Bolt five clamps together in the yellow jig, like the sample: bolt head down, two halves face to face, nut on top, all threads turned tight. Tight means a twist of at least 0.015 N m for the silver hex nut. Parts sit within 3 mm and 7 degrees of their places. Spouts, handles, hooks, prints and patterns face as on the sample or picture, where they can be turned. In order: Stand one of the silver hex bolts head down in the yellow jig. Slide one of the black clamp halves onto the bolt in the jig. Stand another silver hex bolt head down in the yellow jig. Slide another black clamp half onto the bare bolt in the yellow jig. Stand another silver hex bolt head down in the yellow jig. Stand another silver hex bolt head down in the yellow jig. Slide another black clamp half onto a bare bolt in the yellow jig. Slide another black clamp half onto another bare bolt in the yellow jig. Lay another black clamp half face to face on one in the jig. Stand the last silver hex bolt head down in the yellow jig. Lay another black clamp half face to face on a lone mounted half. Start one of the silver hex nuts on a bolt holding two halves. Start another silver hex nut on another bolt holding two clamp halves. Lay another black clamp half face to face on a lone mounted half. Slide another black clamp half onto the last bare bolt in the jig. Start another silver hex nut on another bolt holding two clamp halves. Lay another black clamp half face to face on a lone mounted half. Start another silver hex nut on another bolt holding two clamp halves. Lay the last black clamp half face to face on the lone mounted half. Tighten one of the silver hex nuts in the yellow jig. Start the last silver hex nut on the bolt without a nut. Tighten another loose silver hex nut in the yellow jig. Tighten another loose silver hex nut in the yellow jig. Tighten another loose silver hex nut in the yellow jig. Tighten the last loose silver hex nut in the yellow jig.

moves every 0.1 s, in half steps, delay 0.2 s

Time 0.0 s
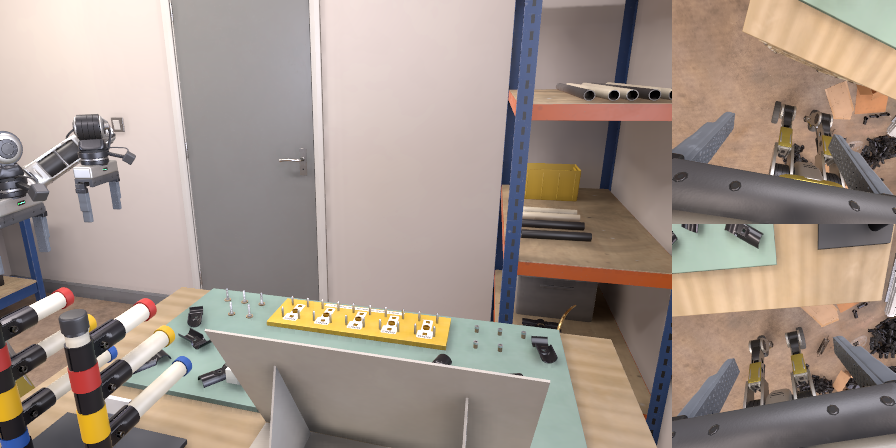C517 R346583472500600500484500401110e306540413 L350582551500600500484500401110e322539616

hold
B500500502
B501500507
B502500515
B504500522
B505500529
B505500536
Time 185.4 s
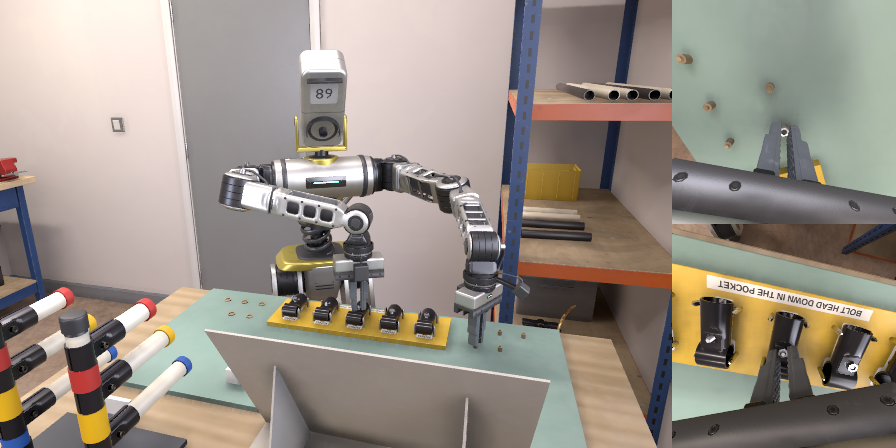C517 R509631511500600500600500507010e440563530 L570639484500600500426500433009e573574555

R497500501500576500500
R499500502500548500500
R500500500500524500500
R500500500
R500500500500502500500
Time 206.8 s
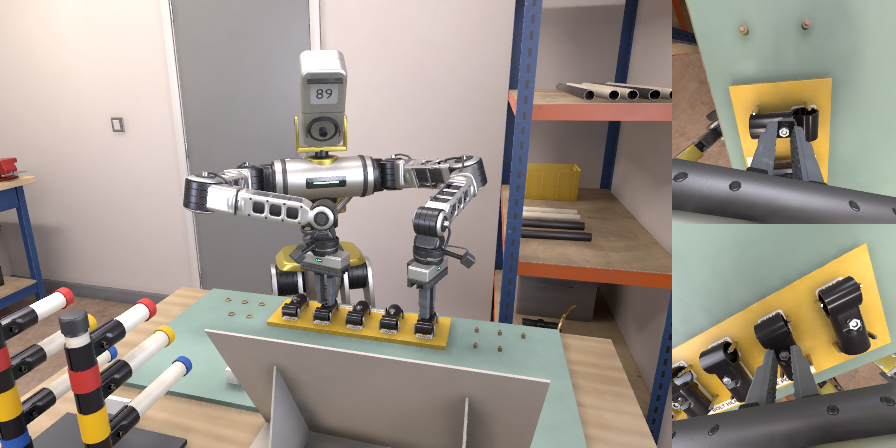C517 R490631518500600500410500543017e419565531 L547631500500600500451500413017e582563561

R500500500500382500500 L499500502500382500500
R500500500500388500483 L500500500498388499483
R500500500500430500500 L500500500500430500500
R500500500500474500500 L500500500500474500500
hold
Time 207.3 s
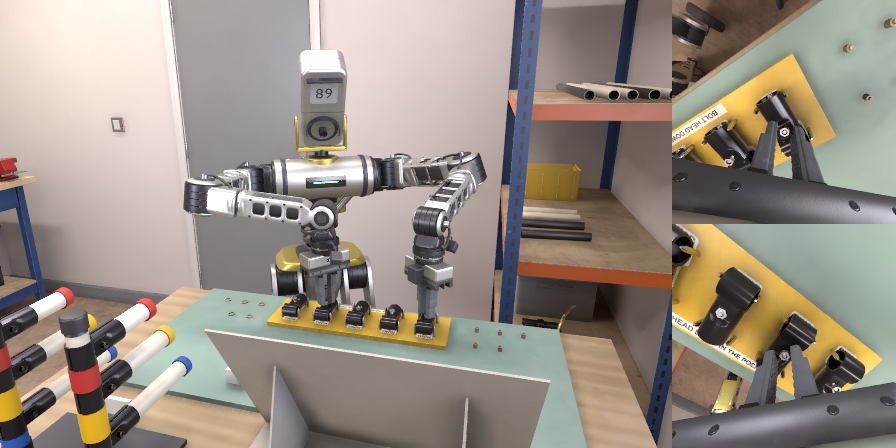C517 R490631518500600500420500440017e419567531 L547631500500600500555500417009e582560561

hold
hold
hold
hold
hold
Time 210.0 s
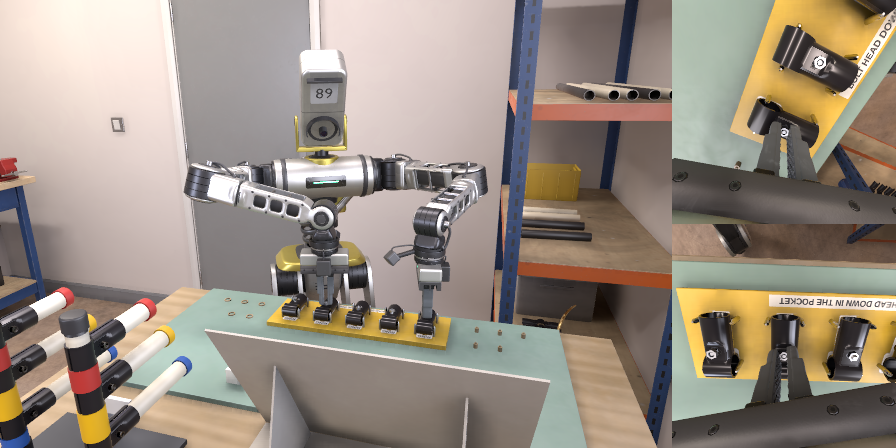C517 R490631518500600500599500484009e421559532 L547631500500600500522500598009e584568562

R500502500500620500500 L500500500500620500500
R500500500500620500500 L500500500500620500500
R501500498500612500510 L500500500500612500510e500500500
R501502498500570500508 L500500500500570500508
L500500500500526500500
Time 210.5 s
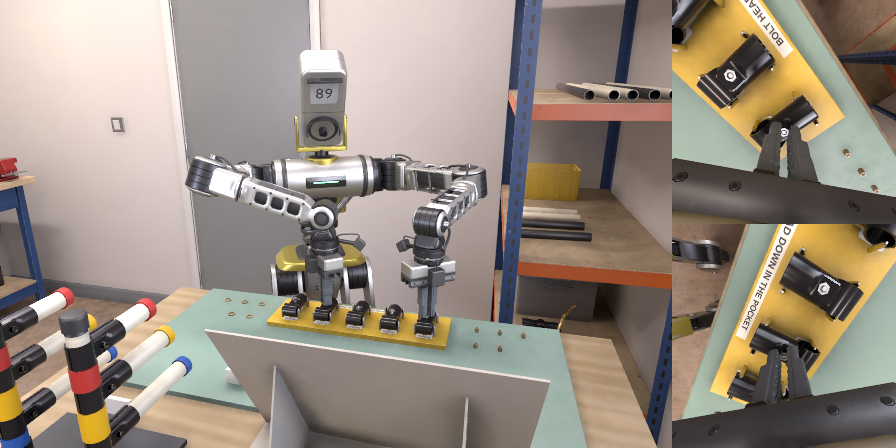C517 R490631518500600500529500404009e422555532 L547631500500600500597500523014e584569561

R500500500500504500500
hold
hold
hold
R500500500500450500500 L500500500500450500500
R500500500500400500500 L500498500500400500500
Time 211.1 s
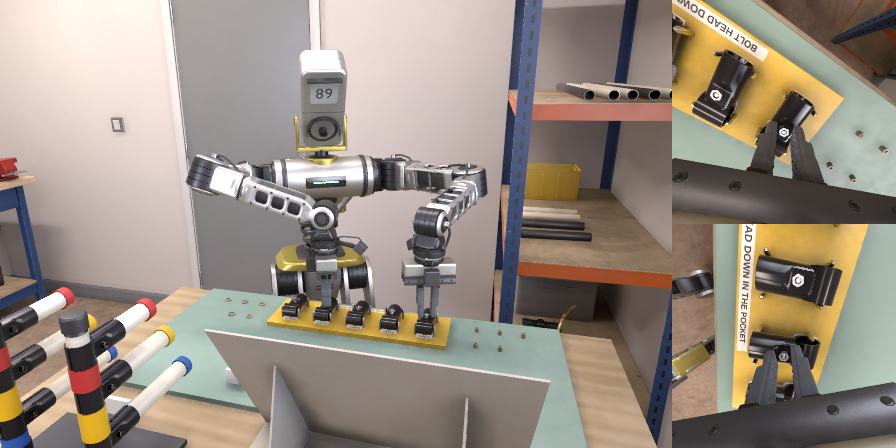C517 R490631518500600500509500400017e423554533 L547631500500600500600500502017e584569561

R500500500500382500500 L500498500500382500500e498492499
R500500500500380500500e494508499 L500500500500380500500
R499500502500380500500 L500500500500380500500
R500500500500380500500 L499500502500380500500
R500500500500380500500 L500500500500380500500
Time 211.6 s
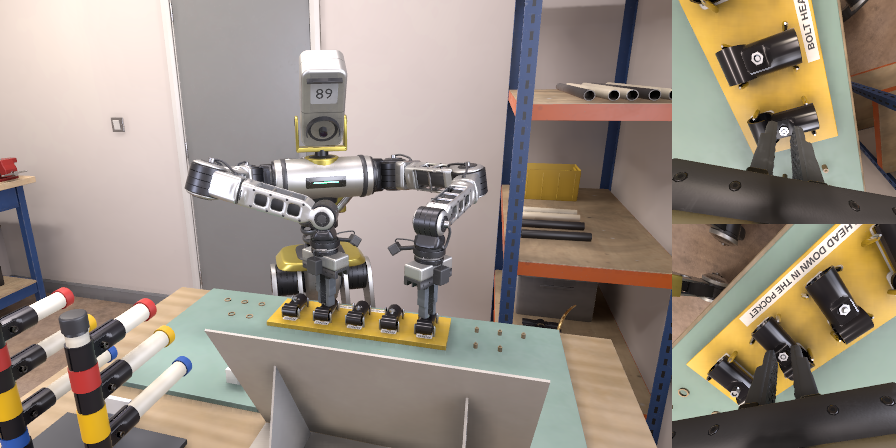C517 R490631518500600500578500438017e422557532 L547631500500600500567500574017e584568561

R500500500500380500500 L500500500500380500500e498494499
R500500500500380500500 L500500500500380500500
R500500500500382500500 L500500500500380500500e496492498
R500500500500382500500 L500502500500380500500
R500500500500380500500e498504499 L500500500500382500500e497490501
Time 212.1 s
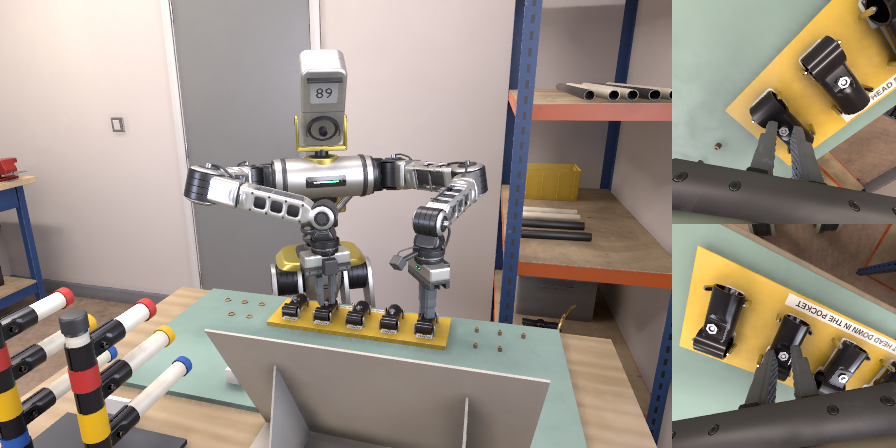C517 R490631518500600500590500544017e421560531 L547631500500600500462500592017e584567561

R500500500500380500500 L500500500499382502500
R500500500500380500500 L500500500499380502500
R500500500500380500500 L500500500500380500500e499492502
R500500500500380500500 L500500500502380501500
R500500500500380500500 L500498500500380500500
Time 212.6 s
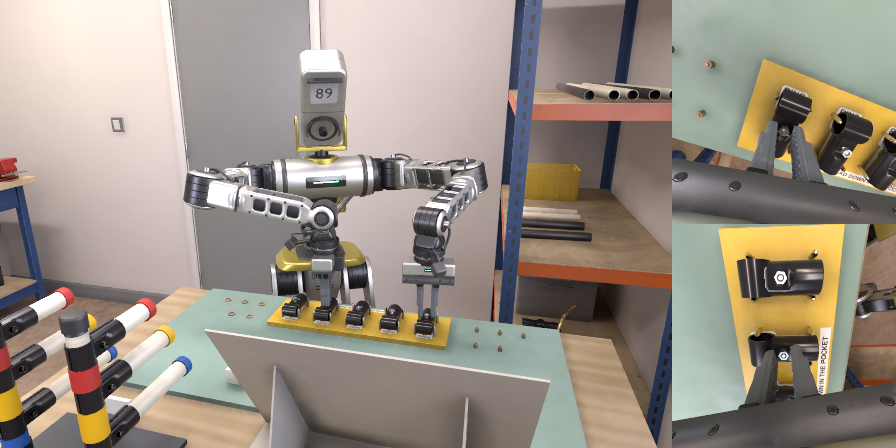C517 R490631518500600500500500600017e420563531 L547631500500600500400500506017e583565562

R500500500500380500500 L500500500500380500500e497488501
R500500500500380500500 L500500500500380500500
R498500499500382500500e500502500 L500500500500380500500
R500500500500382500500 L500500500500380500500
R500500500500380500500 L500500500500380500500e497490501
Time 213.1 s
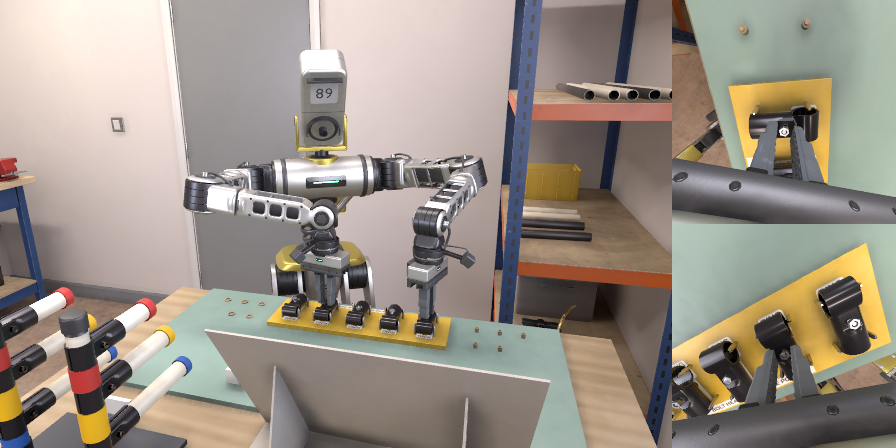C517 R490631518500600500410500543017e419565531 L547631500500600500451500413017e582563561

R500500500500380500500 L500500500500382500500
R500500500500388500483 L500500500500390500483e498486504
R500500500500430500500 L500500500500430500500
R500500500500474500500 L500500500500474500500
hold
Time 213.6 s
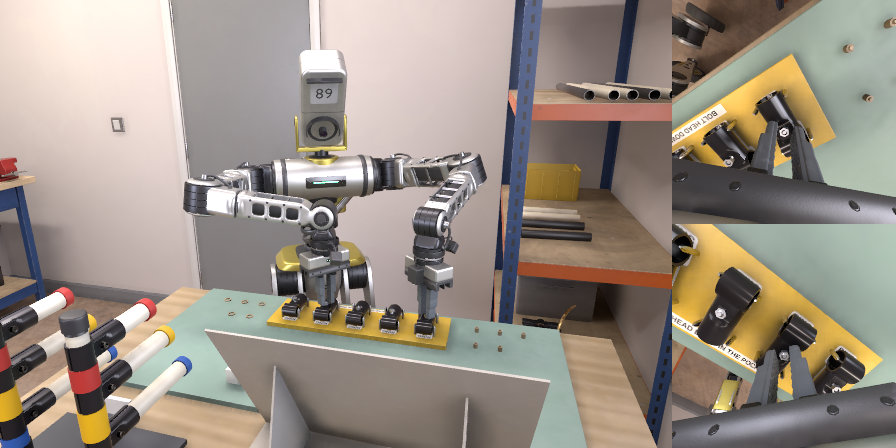C517 R490631518500600500420500440009e419567531 L547631500500600500555500417010e582560561

hold
hold
R500500500499546502500 L500500500500550500500
R500500500499592502500 L500500500500600500500
R500500500500610500500e502490501 L500500500500618500500e505508503
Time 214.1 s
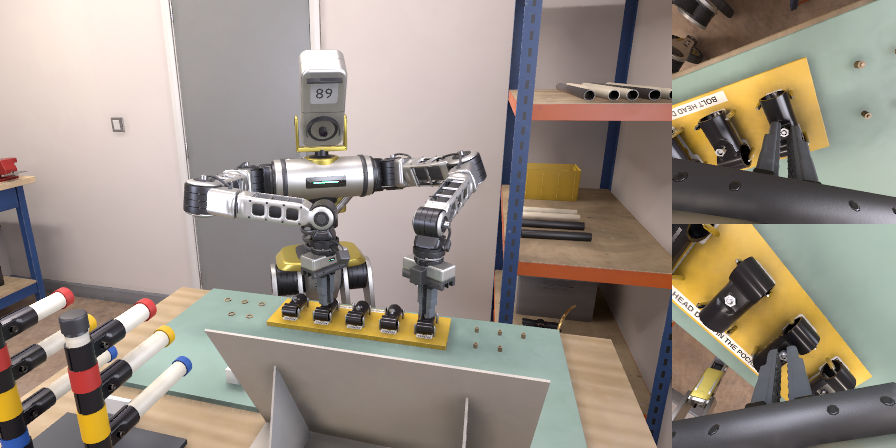C517 R490631518500600500425500434009e419567531 L547631500500600500561500421009e581560561

R500500500500612500500 L500500500500618500500
R500500500500610500500 L500500500500618500500
R500500500500610500500 L500500500500618500500e504506502
R500500500500610500500 L500500500500620500500
R500500500500610500500 L499500502500620500500
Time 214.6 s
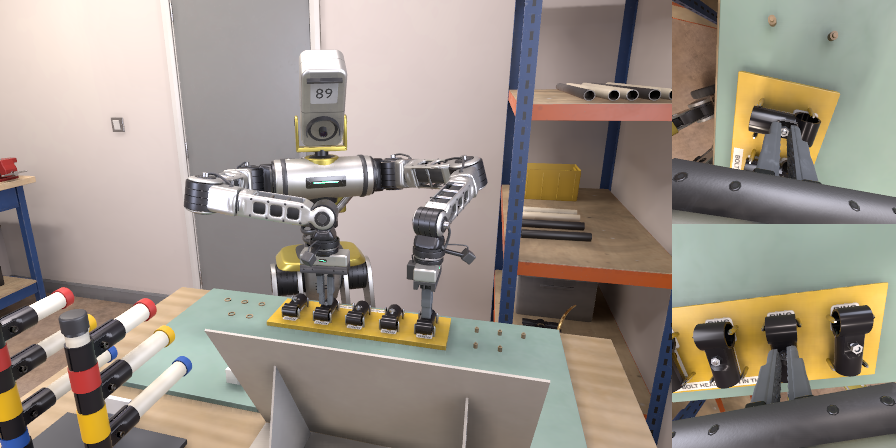C517 R490631518500600500404500529009e420565531 L547631500500600500457500410009e583563561

R500500500500612500500e499490502 L500500500500618500500e504504502
R500500500498612499500 L500500500500618500500
R500500500498610499500 L500500500501620498500
R500500500500610500500 L500500500501620498500e498502499
R502500501501610498500 L500500500500618500500
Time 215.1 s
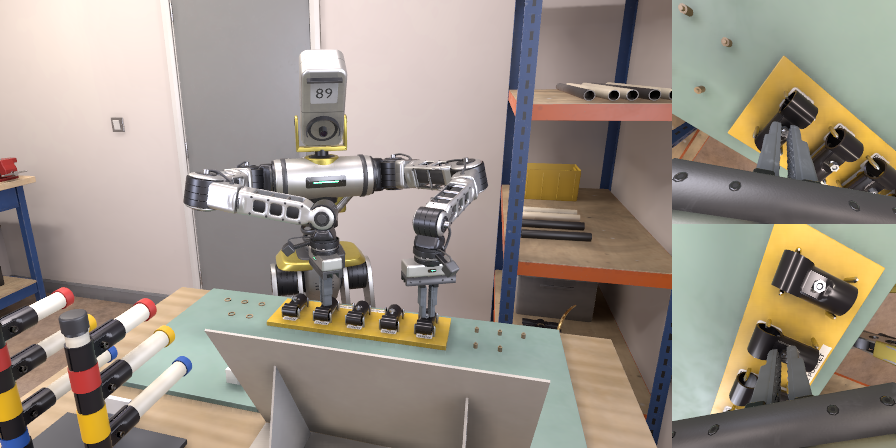C517 R490631518500600500477500597009e420563531 L547631500500600500400500498009e583565562

R502500501500610500500e504486502 L500500500500618500500
R500500500500612500500 L500500500500620500500
R500500500500612500500 L499500502500620500500
R500500500500610500500 L499500502500620500500e502502501
R502500501500610500500 L500500500500620500500
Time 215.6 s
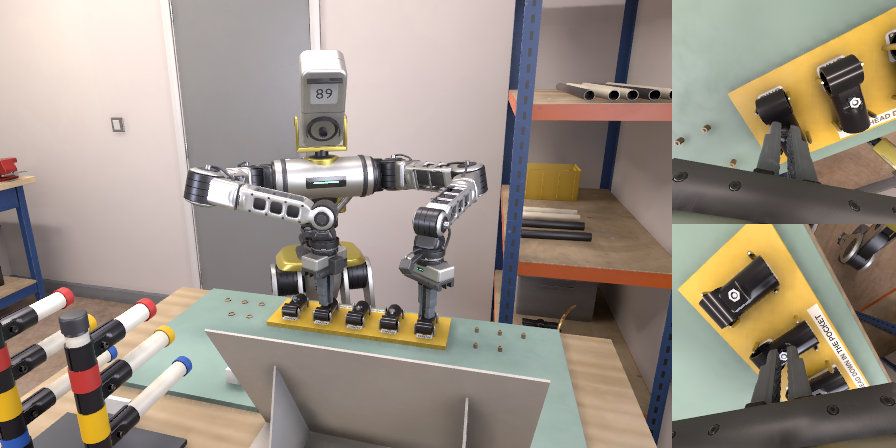C517 R490631518500600500572500569009e420561531 L547631500500600500455500589009e584567561

R502500501500610500500 L500500500500618500500
R500500500500610500500 L500500500500618500500e500502500
R500500500498610499500 L499500502500620500500
R500500500498612499500e503484504 L499500502500620500500
R500500500500612500500 L500500500500618500500
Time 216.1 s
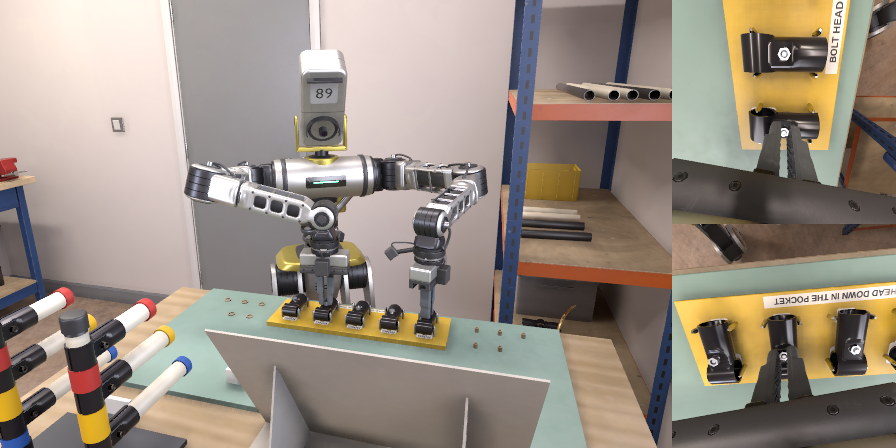C517 R490631518500600500596500473009e421559532 L547631500500600500560500580009e584568562

R500500500500610500500 L500500500500618500500e500502500
R500500500500610500500 L500500500500620500500
R500500500500602500510 L500500500500612500510
R501500498500564500508 L500500500500570500508
R500500500500524500500
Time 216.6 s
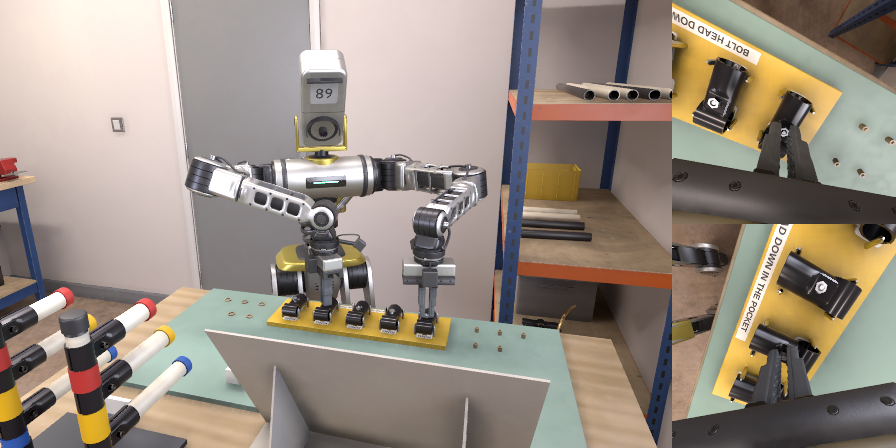C517 R490631518500600500526500404010e422555532 L547631500500600500598500481014e584569561

hold
R500500500 L500500500500500500500
hold
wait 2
R500496500500450500500 L500496500500450500500e498490499
R500494500500400500500 L500494500500400500500
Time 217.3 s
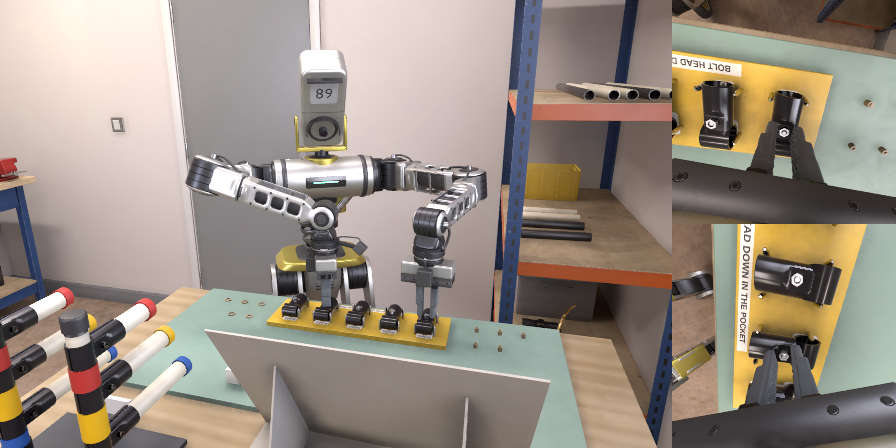C517 R490631518500600500507500400017e423554533 L547631500500600500592500461017e584570561

R500496500500382500500 L500494500500382500500
R500500500500380500500e496510498 L500498500500380500500e500492500
R500500500500380500500 L500500500500380500500
R500500500500382500500 L500500500500380500500
R500500500500382500500 L500500500500380500500e498494499
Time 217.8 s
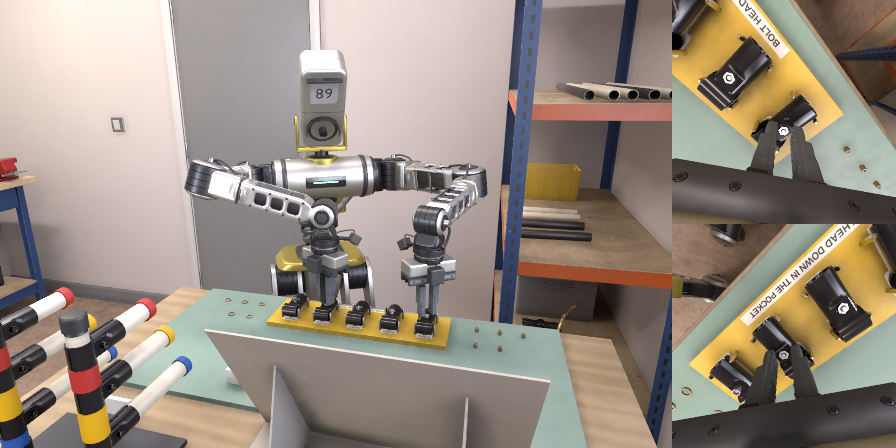C517 R490630518500600500577500437017e422557532 L547630500500600500591500540017e584568562

R500500500500380500500 L500500500500380500500
R500500500500380500500 L500500500500382500500
R500500500500380500500 L500500500500382500500e496490498
R500500500500380500500 L500500500500380500500
R500500500500380500500e498506499 L500498500500380500500
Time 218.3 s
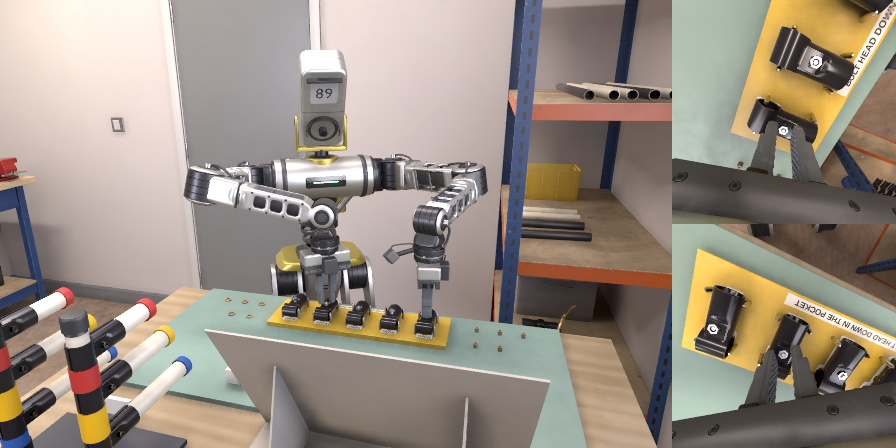C517 R490630518500600500591500542017e421560531 L547630500500600500504500600017e584568562

R500502500500380500500 L500500500500380500500
R500500500500380500500 L500500500500380500500
R500500500500380500500 L500500500500380500500e499492502
R500500500500382500500 L500500500499380502500
R500500500500382500500e500502500 L500500500499380502500e498490499
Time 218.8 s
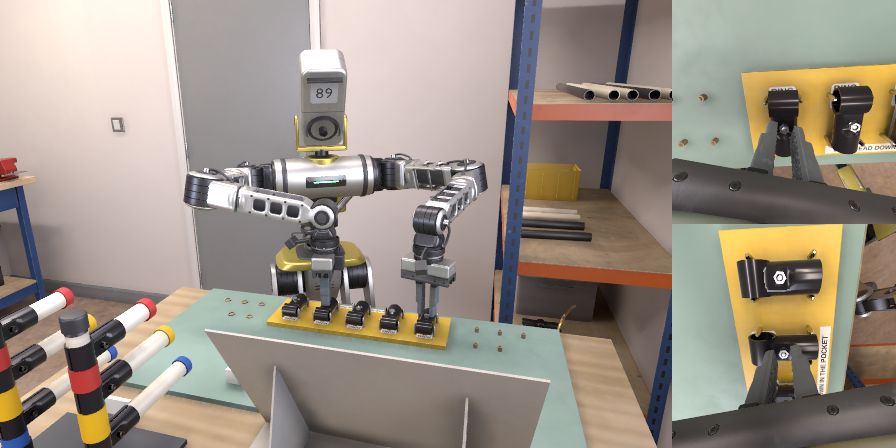C517 R490630518500600500501500600017e420563531 L547630500500600500411500547017e583566561

R500500500500380500500 L500500500500380500500
R500500500500380500500 L500500500500382500500
R498500499500380500500 L500500500500382500500e497490501
R500500500500380500500 L500500500500380500500
R500500500500380500492 L500498500500380500492
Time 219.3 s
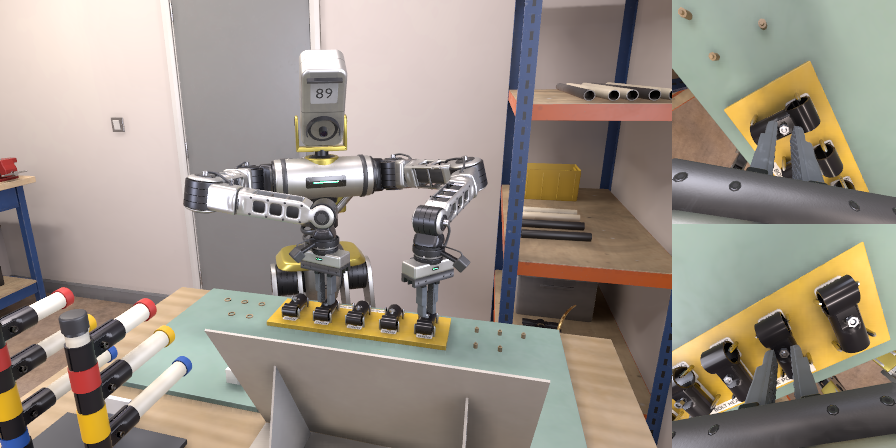C517 R490630518500600500411500545017e419565531 L547630500500600500419500441017e583564561

R500500500500380500500e501502498 L500500500499380502500e499490502
R500500500500380500500 L500500500499380502500
R500500500499380502500 L500500500500380500500e496488500
R500500500499390502500 L500500500500388500500
R500500500500430500500 L500500500500430500500
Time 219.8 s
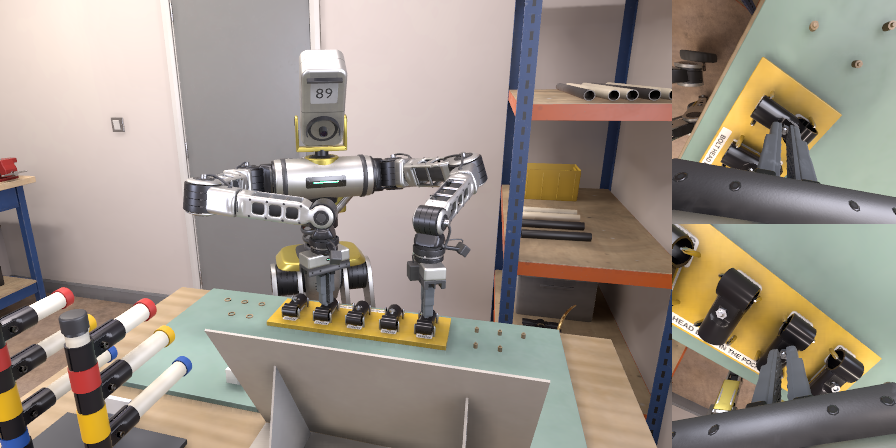C517 R490630518501600500421500439008e419566531 L547630500500600500519500402008e582561561

R500500500
hold
R500500500500500500500 L500500500500500500500
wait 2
R500504500 L500504500
R500508500500508500500 L500508500500508500500
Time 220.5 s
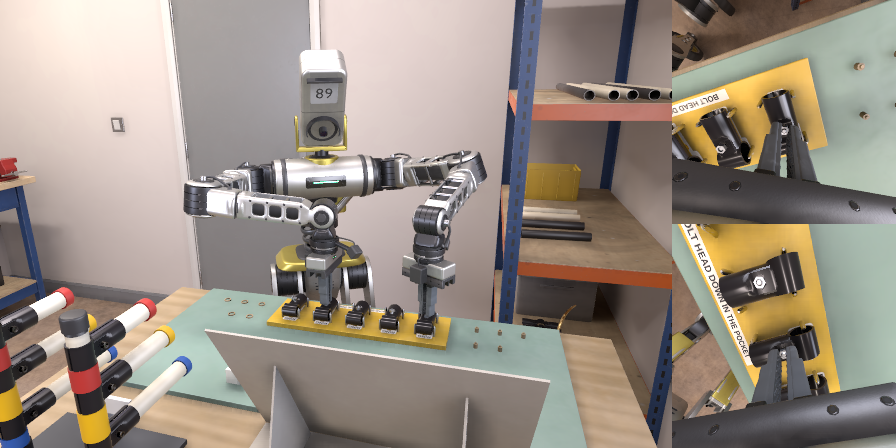C517 R490630518500600500463500407008e419567531 L547630500500600500566500425008e582560561

R500506500500550500500 L500508500500550500500
R500506500500594500500 L500504500500594500500e501506498
R500506500500616500500 L500504500500616500500
R500506500502620501500e504492500 L500504500500622500500
R500506500502622501500 L500504500500622500500e501508498
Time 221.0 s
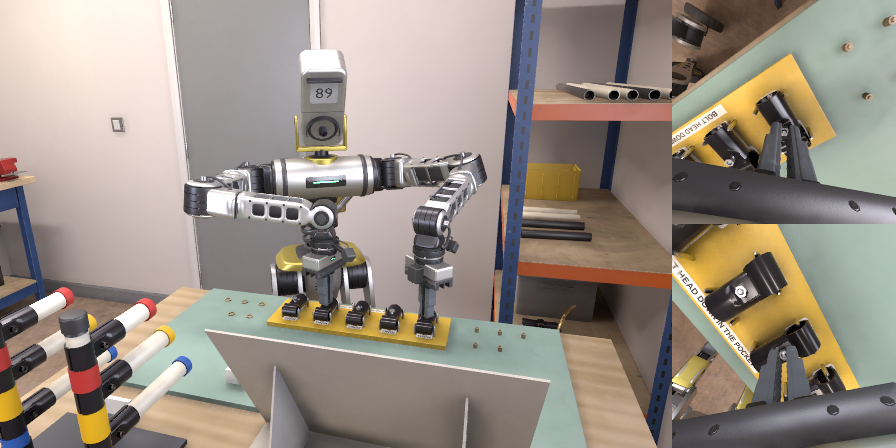C517 R490631518500600500433500426008e419567531 L547631500500600500536500407008e582561561

R500506500500622500500 L500504500501620498500
R500506500500620500500 L500506500501620498500
R500506500501620498500 L500506500502620501500e501512498
R500506500500622500500 L500506500502622501500
R500506500500622500500 L500504500500622500500
